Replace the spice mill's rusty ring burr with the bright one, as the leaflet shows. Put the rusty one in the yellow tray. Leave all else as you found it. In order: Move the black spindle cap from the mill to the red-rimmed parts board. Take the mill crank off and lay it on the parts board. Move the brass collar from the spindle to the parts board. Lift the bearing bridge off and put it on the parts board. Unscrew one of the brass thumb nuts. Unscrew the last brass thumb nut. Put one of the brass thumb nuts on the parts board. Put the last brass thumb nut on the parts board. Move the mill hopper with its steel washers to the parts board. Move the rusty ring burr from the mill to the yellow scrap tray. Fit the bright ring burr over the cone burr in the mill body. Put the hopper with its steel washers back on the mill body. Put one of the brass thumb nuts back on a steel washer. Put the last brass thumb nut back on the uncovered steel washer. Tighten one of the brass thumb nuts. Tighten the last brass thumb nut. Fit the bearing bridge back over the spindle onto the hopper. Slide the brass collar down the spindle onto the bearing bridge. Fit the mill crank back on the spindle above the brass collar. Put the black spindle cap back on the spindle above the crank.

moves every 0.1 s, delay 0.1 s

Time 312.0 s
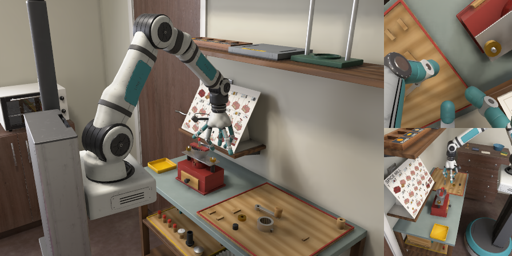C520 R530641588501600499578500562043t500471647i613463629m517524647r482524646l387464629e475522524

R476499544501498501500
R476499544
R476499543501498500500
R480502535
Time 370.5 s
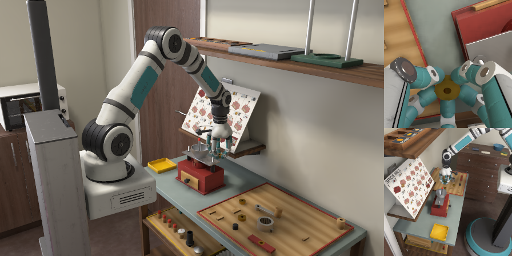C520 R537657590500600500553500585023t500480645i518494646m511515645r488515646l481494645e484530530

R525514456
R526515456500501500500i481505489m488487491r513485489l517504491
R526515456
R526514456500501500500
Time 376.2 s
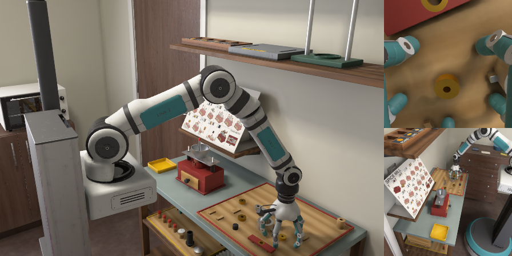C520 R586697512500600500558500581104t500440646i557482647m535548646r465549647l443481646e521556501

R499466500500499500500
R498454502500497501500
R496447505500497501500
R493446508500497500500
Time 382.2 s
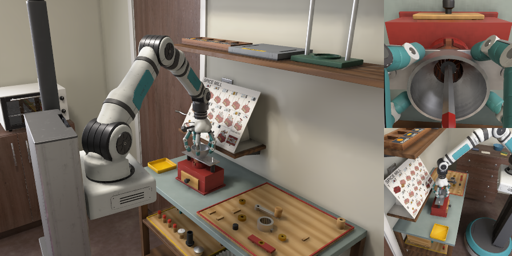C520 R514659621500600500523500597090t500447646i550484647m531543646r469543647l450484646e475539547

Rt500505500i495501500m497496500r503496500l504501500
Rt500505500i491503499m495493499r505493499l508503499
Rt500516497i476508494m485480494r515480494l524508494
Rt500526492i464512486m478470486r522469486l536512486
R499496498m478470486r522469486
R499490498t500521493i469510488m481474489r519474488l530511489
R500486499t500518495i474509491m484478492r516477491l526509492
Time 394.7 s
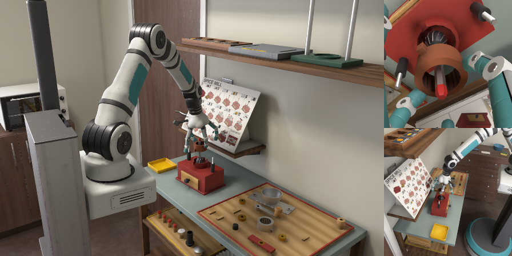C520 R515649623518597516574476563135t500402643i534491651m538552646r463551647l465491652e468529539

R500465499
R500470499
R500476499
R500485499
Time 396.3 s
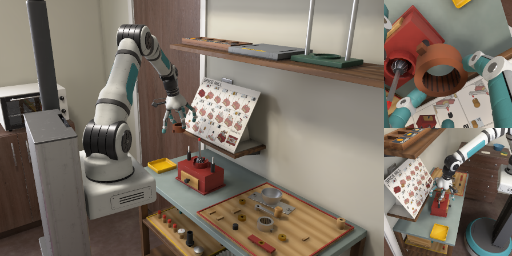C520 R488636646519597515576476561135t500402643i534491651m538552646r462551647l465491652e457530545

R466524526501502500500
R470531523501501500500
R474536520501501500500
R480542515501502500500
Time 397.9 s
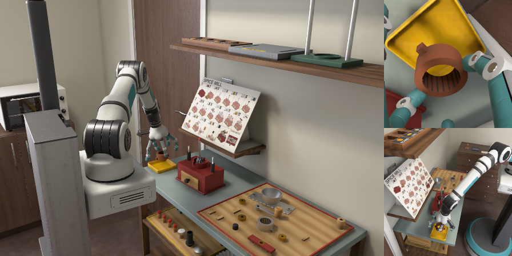C520 R467681663520597514579475556135t500402643i534491651m538552646r462551647l465491652e449563569

R494519498
R497520498
R498516498
R499509498
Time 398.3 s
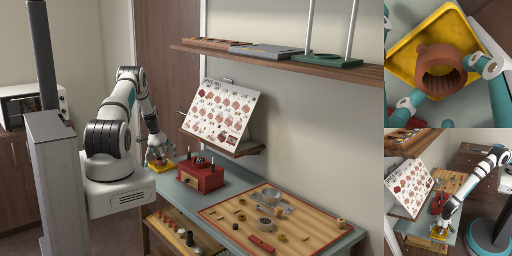C520 R465690663520597513579476556135t500402643i534491651m538552646r462551647l465491652e448568571

R500505498
R500505498
hold
hold
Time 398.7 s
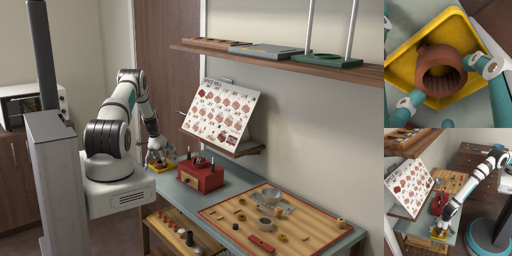C520 R465694662520597514579476556135t500402643i534491651m538552646r462551647l465491652e448571572

hold
hold
Ri518494501l482494501
Rl481494501
Ri519494501l480493501
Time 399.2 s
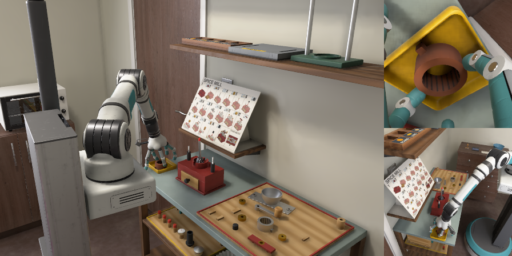C520 R465693663520597514579475556135t500402643i539489652m538552646r462551647l461489652e448572572

R499500498i513495498l487495498
Ri509496496l491496496
Ri509495496l491495496
Ri508495495l492494495
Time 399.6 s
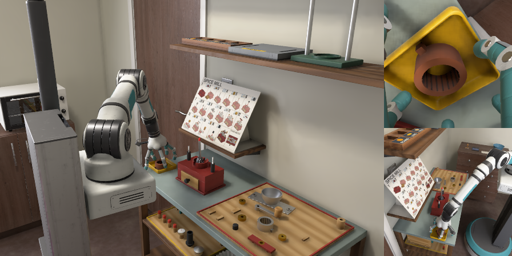C520 R465693663520597514579476556135t500402643i554484650m538552646r462551647l444483651e448572572

R500499499i503497496l499498496
Ri499500498l503501498
Rt500501500i497501500
hold
Rt500501500l502501500
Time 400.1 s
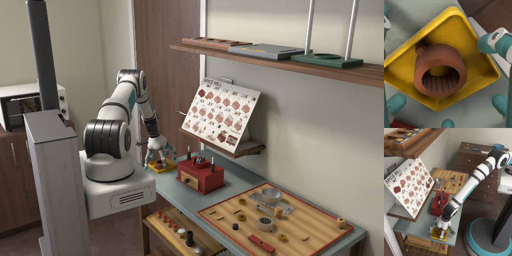C520 R465694663520597514579476556134t500402643i558481646m538552646r462551647l442481647e448572572

R500497498t500512503m499498500r501499500
R500487498t500515503i496502500m497495500r503496500l504501500
R498475498t500517502i493503500m495493500r505493500l507502500
R490468492500502501500t500513501i490504500m493491500r507491500l510503500
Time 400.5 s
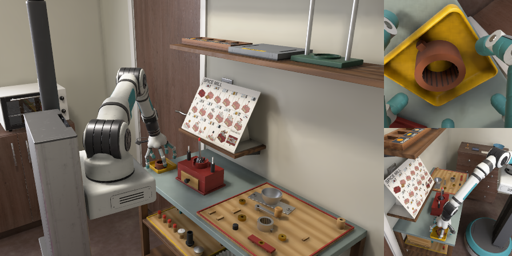C520 R465688663520597514579475556119t500417646i554483647m535548646r465548647l446482647e448568570

R481466484500504501500t500511500i490503500m493491500r507490500l510503500
R475463477500505501500t500511500i495501500m493491500r506491500l505502500
R475463471499506502500t500511500i496501500m497496500r503496500l504501500
R487467464499507502500t500511500m498497500r502497500
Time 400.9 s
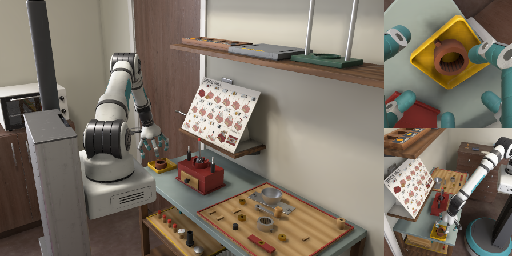C520 R457675655519597513583477551096t500430646i546485647m529539646r471539647l454485647e444555566

R502474458499507502500t500511500l502501500
R518483456499508503500t500512500
R531491458499510503500t500512500m499499500
R538497460499510503500t500512500
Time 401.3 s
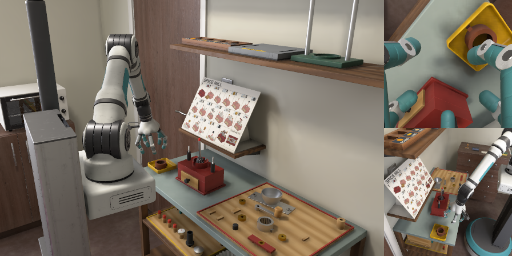C520 R460665637517598510589480541084t500443647i544485647m528538646r472538647l456486647e445539554

R539499461499508502500t500504499i492503498m495493498r505494498l507502498
R539499461499507502500t500515496i476508492m485480492r515480492l524508492
R539499461499507502500t500502500i501500500m500501500r500501500l499500500
R540499461499507501500t500501501m504506502
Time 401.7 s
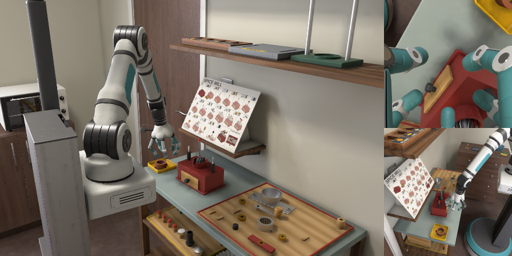C520 R479665618514599507595484528054t500458644i530490643m518526642r481526643l470490643e456530545

R539499461500507501500
R539499461500506501500
R539498461499506501500
R539498461499507502500
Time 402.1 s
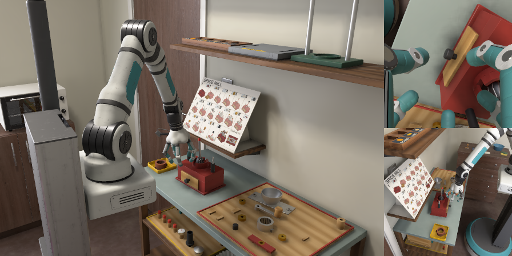C520 R495665604513599506597486520075t500454646i543486647m526537646r474537646l457486646e462526539

R539499462500507502500
R539499461499507501500
R539499461499507501500
R539499461499507501500
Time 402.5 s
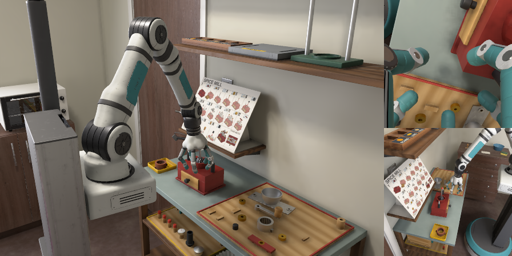C520 R512665587510599504599489509076t500454646i544486647m526537646r473537646l456486646e470524531

R539499461499507501500
R539499461500507502500
R539499461500506502500
R539499461499506501500
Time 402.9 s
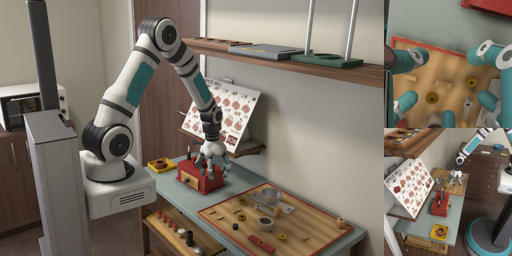C520 R530665570507600503600493499076t500454646i544486647m526537646r473537646l456486646e479523524

R539499462499507501500
R539499462499507501500
R539499461499507501500
R539499461500507501500
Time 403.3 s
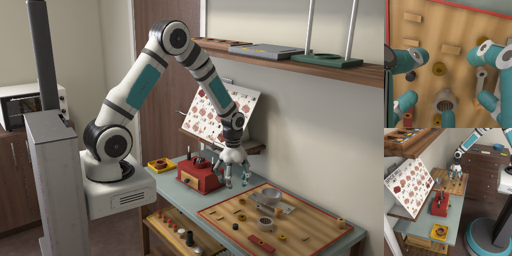C520 R548665554505600501599495489076t500454646i544486647m526537646r473537646l456486646e488525517

R539499461500507501500
R537500463499508502500
R534504466499509502500
R530515470499508501500
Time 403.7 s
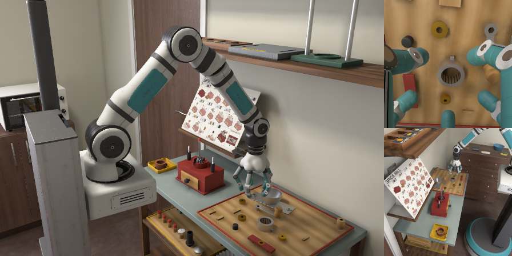C520 R565666537502600501597498477076t500454646i544486647m526537646r473537646l456486646e497529510

R524525475499506501500
R515529485500504501500
R506525494500503500500
R500514498
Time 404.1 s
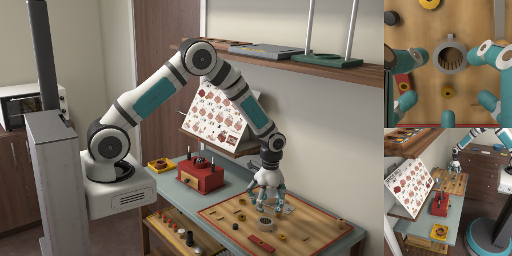C520 R574677529499600500595501469076t500454646i544486647m526537646r473537646l456486646e507538507

hold
hold
hold
hold
hold
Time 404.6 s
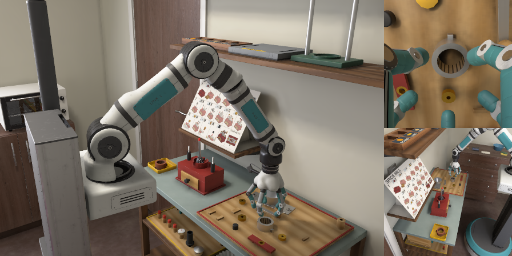C520 R574679529500600500595500468076t500454646i544486647m526537646r473537646l456486646e509540508

hold
R500499500
hold
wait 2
R499508502
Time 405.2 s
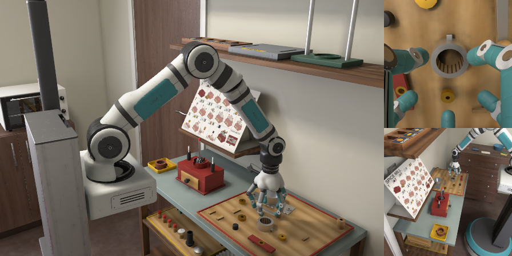C520 R574679529500600500595500468076t500454646i544486647m526537646r473537646l456486646e509540508

R499518504
R499524503
R500525501
R500519500
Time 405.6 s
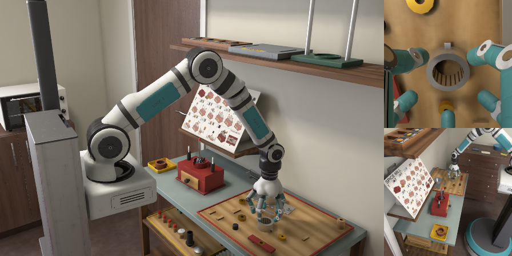C520 R574687530500600500595500468076t500454646i544486647m526537646r473537646l456486646e512545509

R499512499
R499509499
R499507499
R499504499
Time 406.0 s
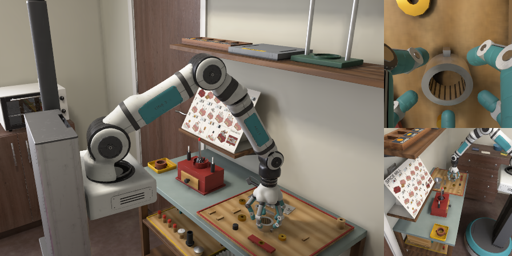C520 R574693530500600500595500468076t500454646i544486647m526537646r473537646l456486646e515549510

hold
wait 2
Rt500503500i497501500m498497500r502497500l503501500
Rt500507500i493502500m496494500r504495500l507502500
Rt500510500i490503500m494492500r506492500l510503500
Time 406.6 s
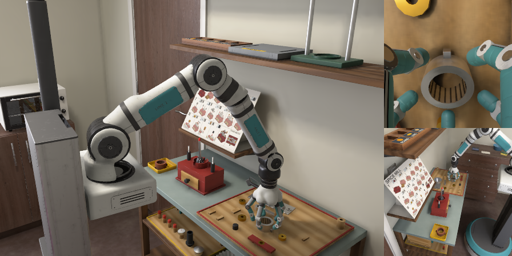C520 R574694530500600500595500468073t500455646i543486647m526536646r474536646l457487646e515550511

Rt500502499i496501499m498497499r502497499l504501499
Rt500511497i484505495m491487495r509486495l516505495
Rt500502500i499500500m499499500r500499500l501500500
Rt500503501i498501501m501501501r498502501l498499501
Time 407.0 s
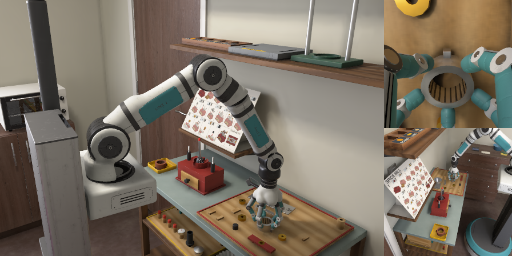C520 R574694530500600500595500468055t500464645i533489645m520528645r479529645l466489645e515550511

Rt500504499i491503498m495493498r505493498l509503498
Rt500515494i477508490m486481490r515480490l524508490
Rt500524488i466511480m479471481r521470481l534511481
R500495499i468510481m481474483r520473483l532510482
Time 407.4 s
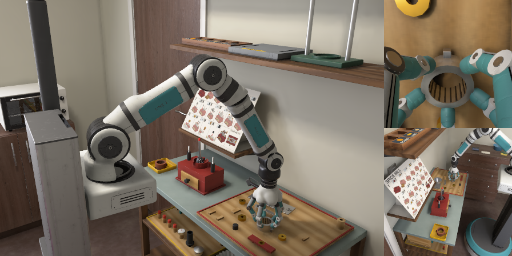C520 R574694530500600500595500468053t500465646i532490646m520527645r479528645l467489646e515550511

R500488500t500521490i469509483m482476485r518475485l530510484
R499476500500498500500i470509483r518476485l529510484
R498461500500493500500l529510485
R498451502500488500500
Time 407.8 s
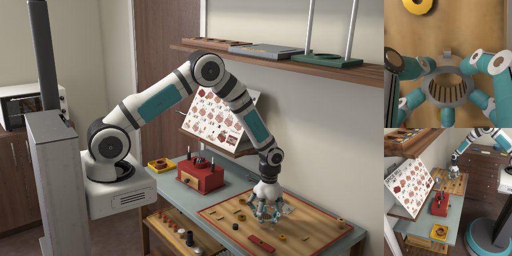C520 R574687530500600500596500471053t500466645i532490645m520527645r479528645l468489645e513547510

R496447504500485500500
R494447508500484500500
R492448512500483500500
R488451516500483501500
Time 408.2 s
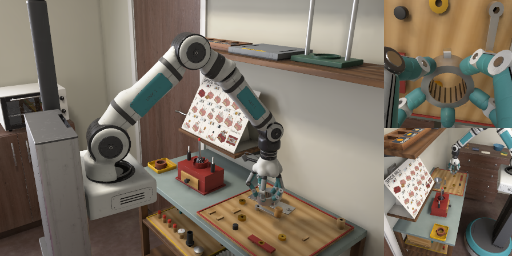C520 R572665533501600500600499494053t500466645i532490645m520527645r479528645l468489645e503534508

R485453521500483501500
R483459525500484500500i470508483m483476485
R482467526500485500500
R483474525500485501500
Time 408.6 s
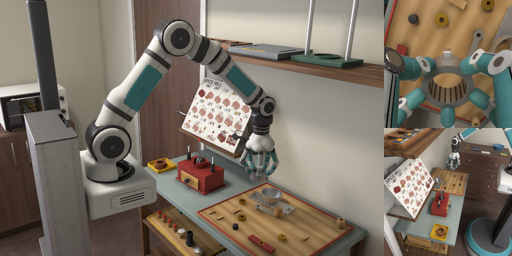C520 R565646543501600500598499519053t500466645i532490645m520527645r479528645l468489645e491524508

R484479524500483501500
R483482526500482500500
R480485528500482500500
R478487531500483500500
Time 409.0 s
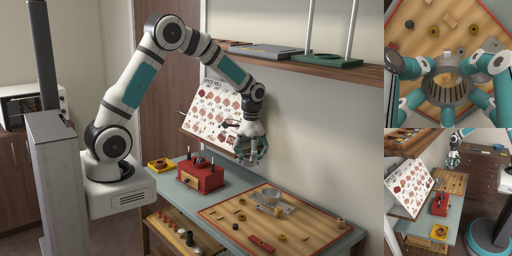C520 R558637555500600499590500544053t500466645i532490645m520527645r479528645l468489645e484521510

R476489534501483500500
R474491538501482500500
R472494540500483501500i469507483r519476485
R471497542500484501500
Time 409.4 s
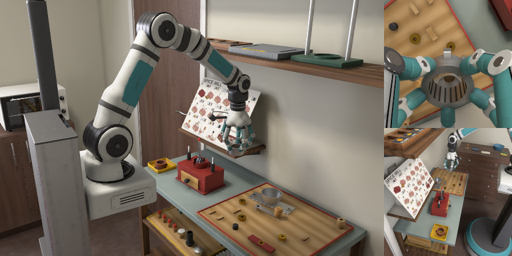C520 R545634574500600499573500569053t500466645i532490645m520527645r479528645l468489645e478520517

R471498543501484500500
R471498542501485500500
R471498542500485500500
R471498542500485500500
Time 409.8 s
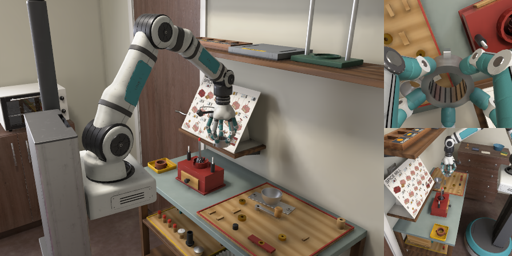C520 R534634591500600499557500582053t500466645i532490645m520527645r480528645l468489645e476521523

R470498542501485501500
R471498542501485501500
R471498542501485500500
R475498537501487500500
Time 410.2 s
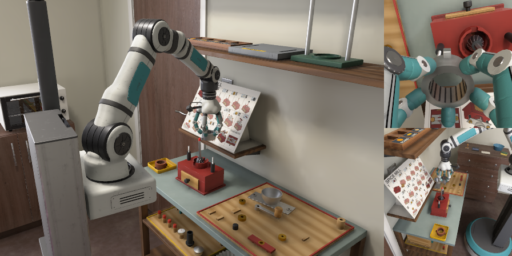C520 R521634611500600499536501593053t500466645i532490645m520527645r480528645l468489645e473525532

R481498527501490500500
R488498515501494500500
hold
R499497499500499500500
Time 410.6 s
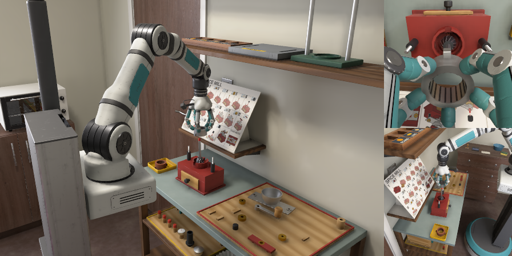C520 R514634622500600500524500597053t500466645i532490645m520527645r480528645l468489645e470529539

hold
hold
R499509499
R499521498
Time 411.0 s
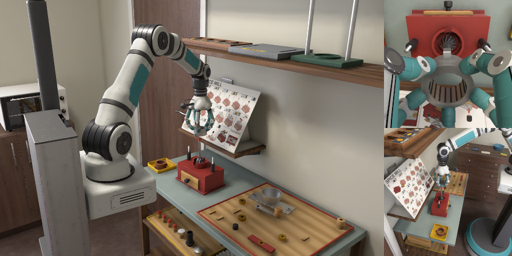C520 R514634622500600500523500597053t500466645i532490645m520527645r480528645l468489645e470529539

R500529498501501500500i469507482m483477486r518476485l529508485
R500532498
R500534498
R499534498
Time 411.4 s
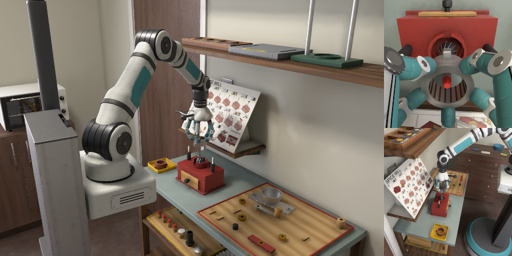C520 R514648622500600500524500597053t500466645i532490645m520527645r480528645l468489645e472533542

R499533498501500499500
R499530498
R500522498500501499500
R500513498
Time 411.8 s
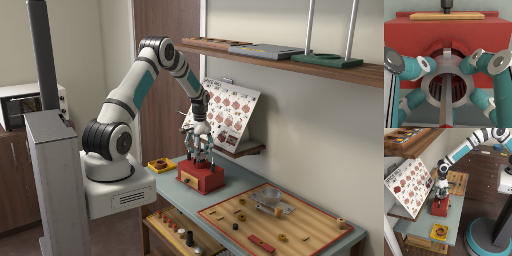C520 R514663621501600500524499597053t500466645i532490645m520527645r480528645l468489645e475539547

R500507499
R499506498
hold
hold
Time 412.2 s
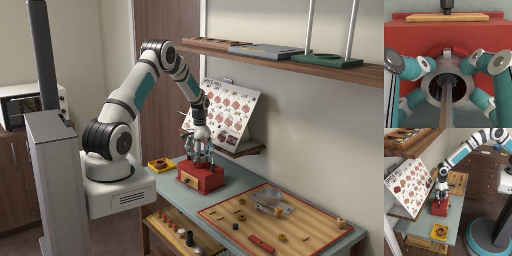C520 R514668621502600500525499597053t500466645i532490645m520527645r480528645l468489645e476542549

hold
R500498499
R500499499
R500502498
R499504498
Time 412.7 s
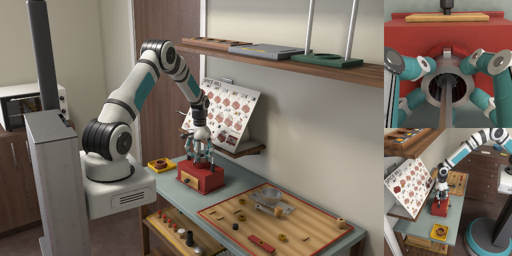C520 R514668622502600500525499597053t500466645i532490645m520527645r480528645l468489645e476542549

hold
hold
R500499498
hold
R500500499t500516492i475505487m487482490r514481490l522506490
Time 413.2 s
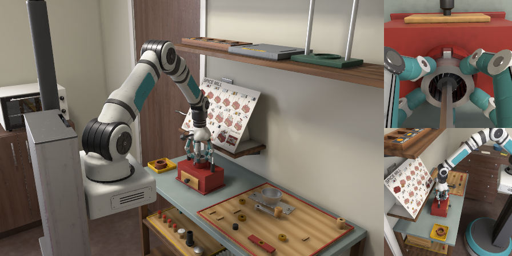C520 R514669621502600500525499597053t500466645i532490645m520527645r480528645l468489645e476543550

Rt500506498i491502497m495494498r505493498l508502498
R499499499t500499500i500500501m500500501r500500501l500500501
R499498498i501500500m500501500r500501500l499500500
Rm500500499
R500498499t500500499i500500499m500500499r500500499l500500499
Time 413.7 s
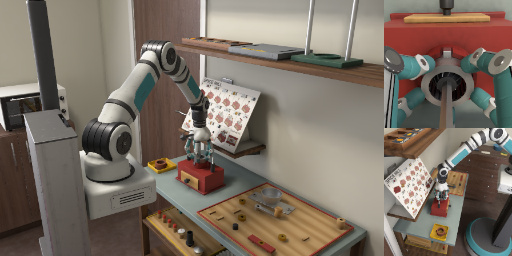C520 R514669622502600500525499597057t500463646i534489646m521528646r479530647l466488647e476543550

R500496499t500497500i502499500m502502500r498502500l497499500
R500488498t500493500i508497500m505507500r496506500l493498500
R500479498t500492501i509497500m505508500r495507500l491498500
R499470498i507498500m504507500l493498500
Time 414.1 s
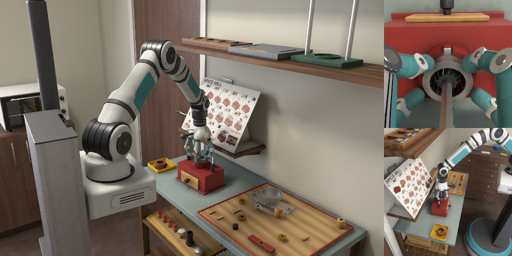C520 R514666622502600500525499597064t500460645i538488646m523531646r477532646l462487646e475541548

R499465498t500496501i504499501m503504501r497503501
R500468499
R500476499m501501501
R500487499
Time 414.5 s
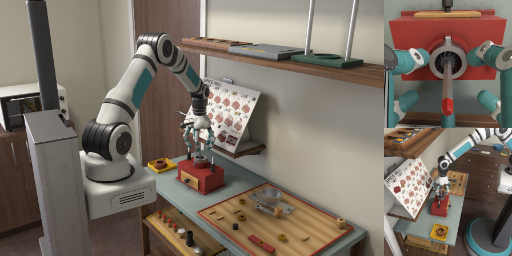C520 R514654621502600501525499597075t500455646i543486646m527537646r473537647l457486646e473536545

hold
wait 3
R499499498
hold
hold
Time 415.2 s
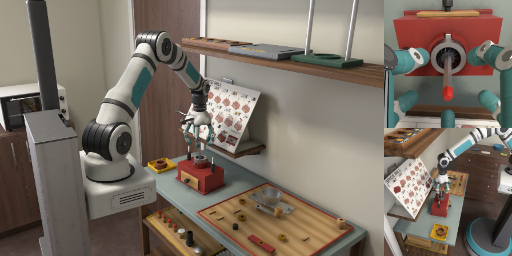C520 R514651621502600500525499597076t500454646i544486647m527537647r473537647l457486646e473535544

R500488497t500498500i502499500m501501500r499502500l498499501
R503476494500499500500t500494500i505498500m503504500r497504500l494498501
R511469486t500491500i508497500m505507500r495507500l491497500
R519469476500499500500t500489500i510497500m506509500r494509500l489497500
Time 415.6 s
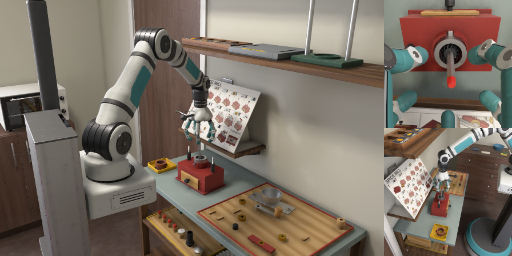C520 R515644620502600500524499597081t500451646i546485647m529539647r472539647l454485647e472532542

R527478469500498501500t500491500i510497500m506509500r494509500l490497500
R532490464500498501500t500494500m504506500
R534497462500498500500
R534499461
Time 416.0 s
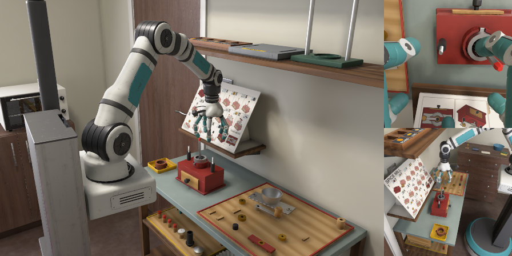C520 R528637606501600501521499598102t500441646i556482647m535548647r465548647l444482647e475527533

R534499461500499500500
R534499461499499500500
R534500461499499500500
R534501462500498500500
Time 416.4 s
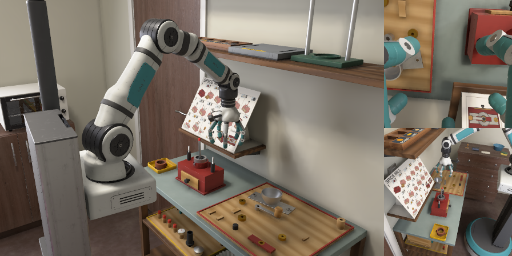C520 R543637589500600500519500598104t500440646i557482647m535548647r465549647l443482647e480525526

R535505464
R537509466500499499500
R538515470499498499500
R538520475499498500500
